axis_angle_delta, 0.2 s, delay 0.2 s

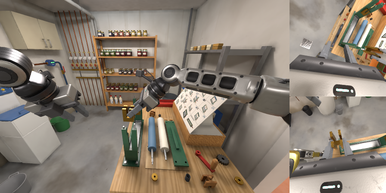R 431 173 320, -16 69 -71, 97 23 0, 30. L 338 341 329, 48 0 -88, 46 -85 25, 42. Base. Head 17 25. Camera 128 27 539, 87 26 -42, 28 -96 0

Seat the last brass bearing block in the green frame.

right position: 0.2 0.7 -4.1; rotation: 0.72 0.27 0.64 0.5; gripper: 1.9
left position: 0.0 -0.1 0.0
base: 0.0 0.0 0.0
